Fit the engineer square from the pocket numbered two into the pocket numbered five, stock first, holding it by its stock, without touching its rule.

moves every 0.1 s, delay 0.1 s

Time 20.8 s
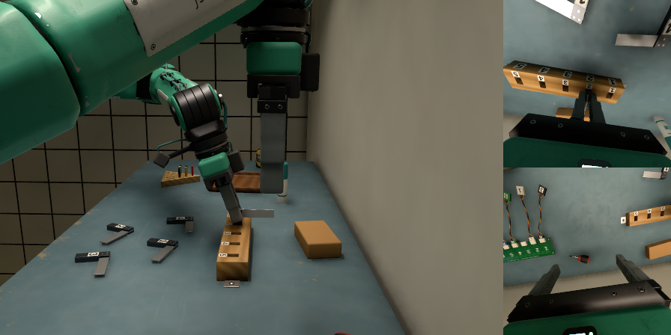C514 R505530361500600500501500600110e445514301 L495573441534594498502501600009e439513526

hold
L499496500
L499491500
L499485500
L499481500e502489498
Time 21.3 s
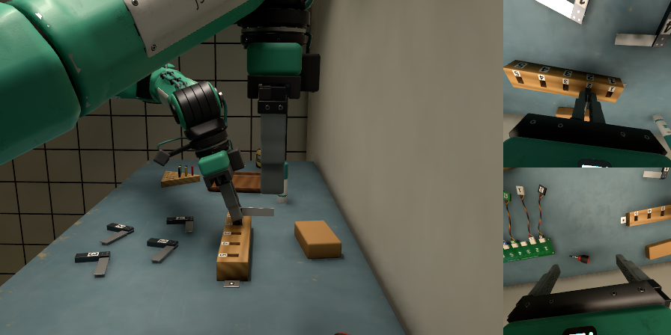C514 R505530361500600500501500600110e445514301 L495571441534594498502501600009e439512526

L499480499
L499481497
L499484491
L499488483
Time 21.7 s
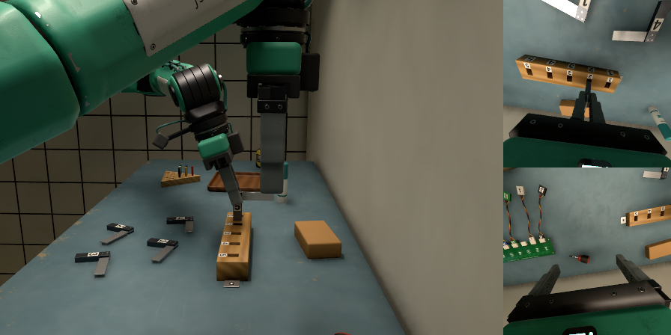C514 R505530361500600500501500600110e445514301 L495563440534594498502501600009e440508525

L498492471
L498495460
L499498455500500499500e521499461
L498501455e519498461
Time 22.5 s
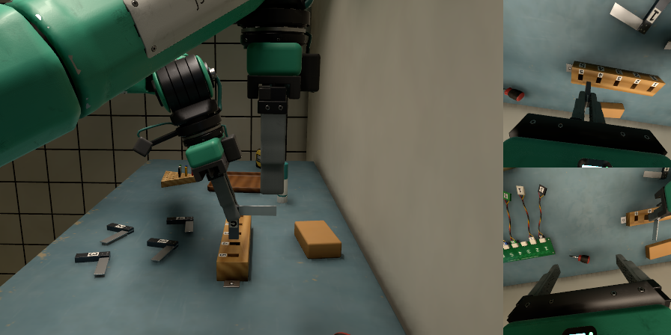C514 R505530360500600500501500600110e445514301 L495562410534594498502501600009e452507501

L499506495
L499504499
hold
hold
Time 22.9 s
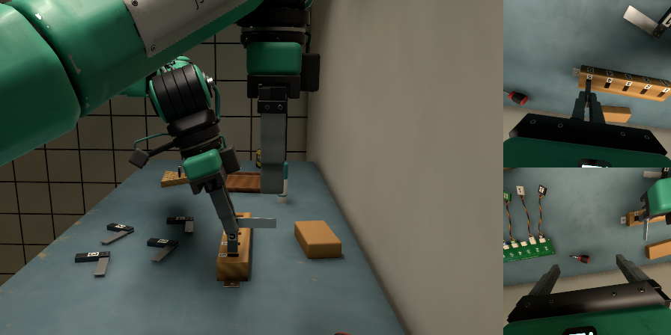C514 R505530360500600500501500600110e445514301 L494565407534594498502501600009e453509498

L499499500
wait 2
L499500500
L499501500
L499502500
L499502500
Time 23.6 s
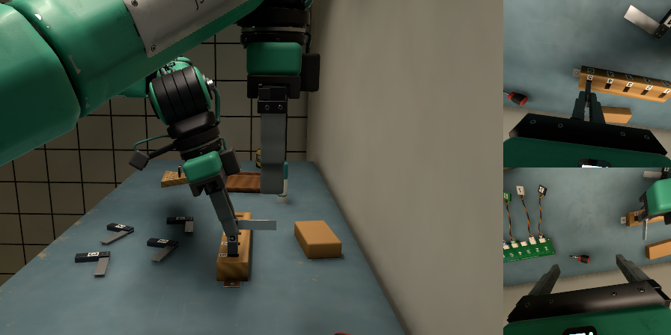C514 R505530360500600500501500600110e445514301 L494566407534594498502501600009e453510498

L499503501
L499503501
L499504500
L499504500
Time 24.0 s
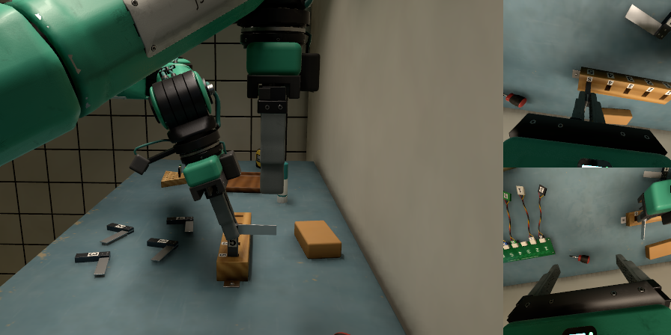C514 R505530360500600500501500600110e445514301 L494568407534594498502501600009e453511498

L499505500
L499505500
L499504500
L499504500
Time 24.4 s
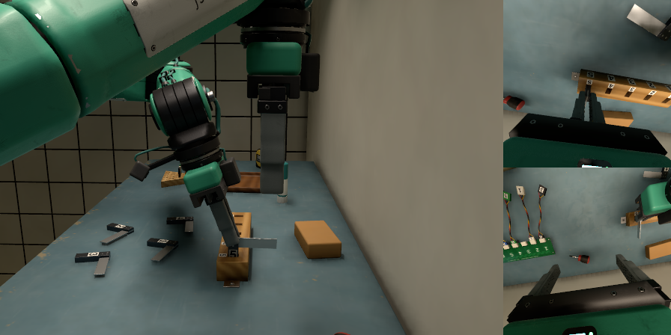C514 R505530360500600500501500600110e445514301 L494570407534594498502501600009e453512498

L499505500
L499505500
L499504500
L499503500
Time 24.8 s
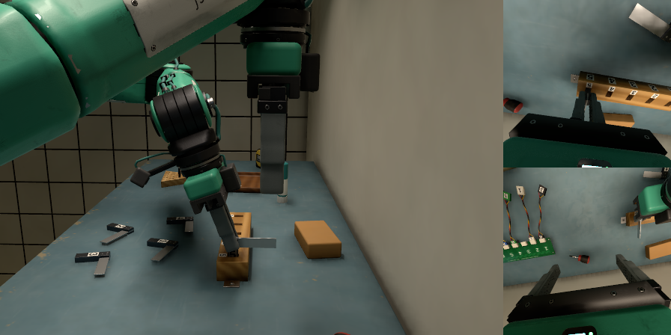C514 R505530360500600500501500600110e445514301 L494572407534594498502501600009e453514497

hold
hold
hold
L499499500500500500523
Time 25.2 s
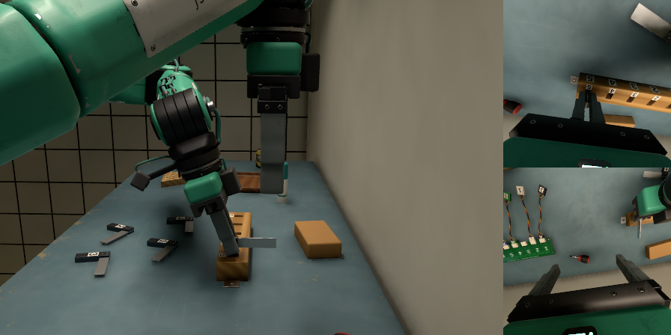C514 R505530360500600500501500600110e445514301 L494573407534594498502501600009e453514497

hold
hold
hold
L499495501
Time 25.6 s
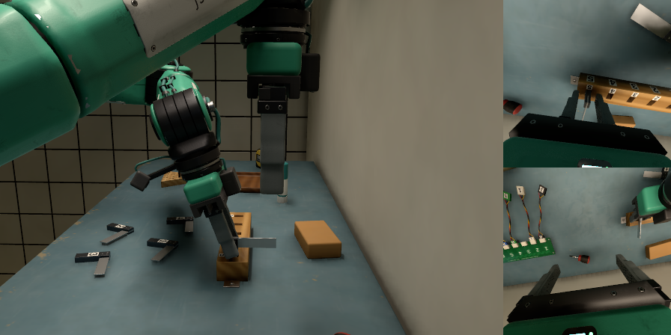C514 R505530360500600500501500600110e445514301 L494573407534594498502501600032e453514497

L499488501
L498478500e501486500
L496468500
L492460501
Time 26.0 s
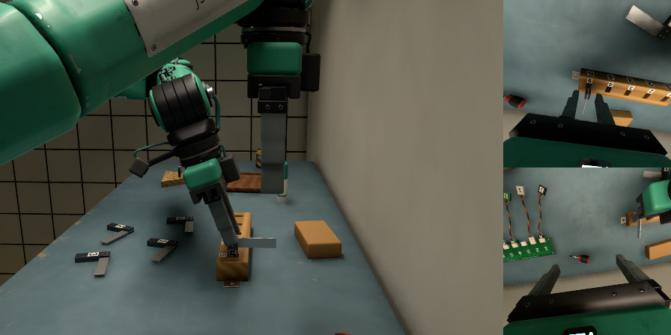C514 R505530360500600500501500600110e445514301 L494564407534594498502501600032e453509498

L486457501
L482461501
L481469500
L485481500e500489499
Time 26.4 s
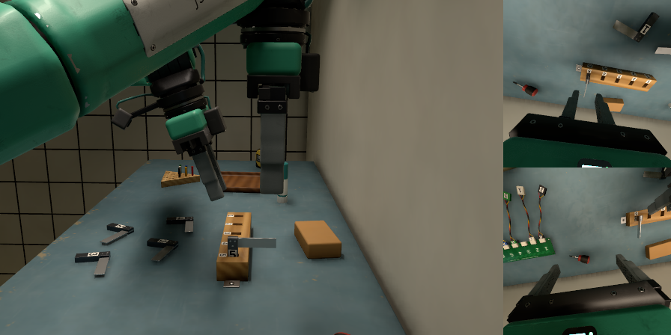C514 R505530360500600500501500600110e445514301 L487548407534594498502502600032e453501499

L493492500e500494499
hold
hold
hold
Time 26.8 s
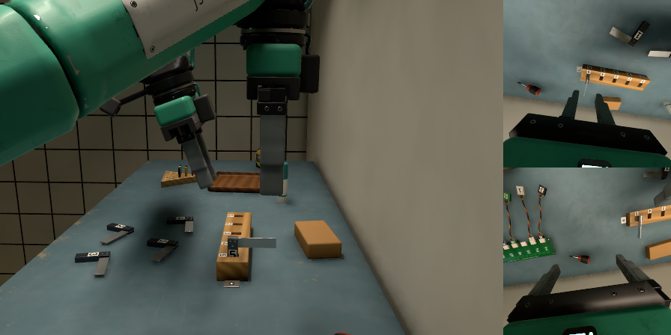C514 R505530360500600500501500600110e445514301 L486546407534594498502501600032e452499499

hold
hold
hold
hold
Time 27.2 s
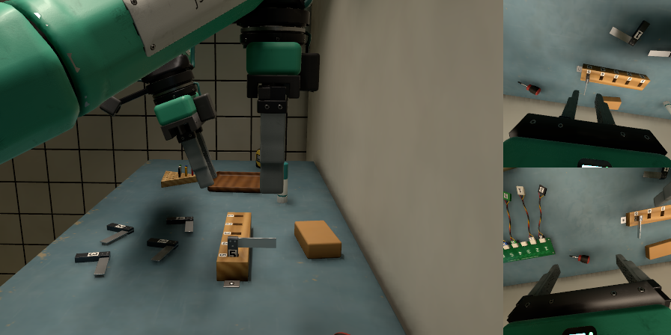C514 R505530360500600500501500600110e445514301 L486546407534594498502501600032e452499499

hold
hold
hold
hold
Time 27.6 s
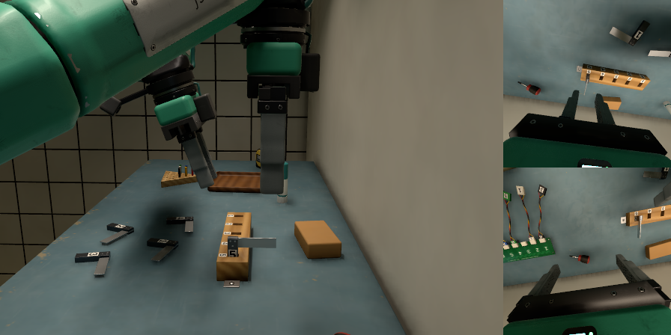C514 R505530360500600500501500600110e445514301 L486546407534594498502501600032e452499499

hold
hold
hold
hold
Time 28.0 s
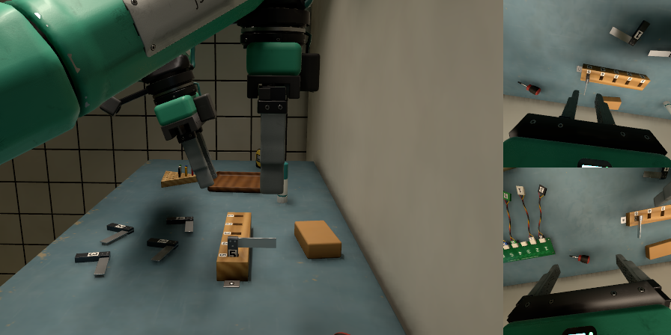C514 R505530360500600500501500600110e445514301 L486546407534594498502501600032e452499499

done
